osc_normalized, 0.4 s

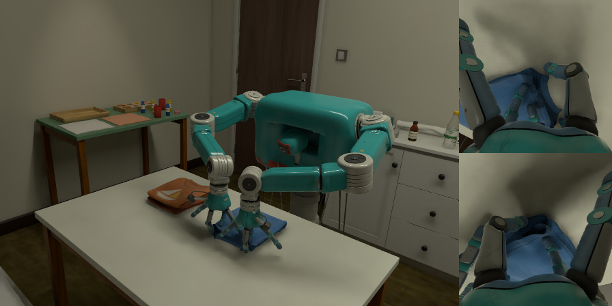R 525 -23 21, 5 0 -100, -98 -19 -5, 35, tips 0 -24 123, 96 0 108, 0 24 123, -96 0 109. L 529 117 19, 3 2 -100, 89 46 3, 37, tips 0 25 123, 96 0 108, 0 -25 123, -95 0 110. Base. Camera 1294 717 655, -70 -63 -33, -68 74 3

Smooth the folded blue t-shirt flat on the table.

[-0.006, 0.004, 0.031, 0.015, 0.116, 0.018, 0.50, 0.000, 0.013, -0.003, -0.011, 0.000, 0.010, 0.000, -0.041, -0.012, 0.000, 0.000, 0.000, -0.017, -0.008, 0.049, -0.065, 0.097, -0.019, 0.54, 0.000, -0.027, -0.004, -0.007, 0.000, 0.004, 0.000, 0.044, -0.008, 0.000, 0.000, 0.000, 0.000, 0.000, 0.000]
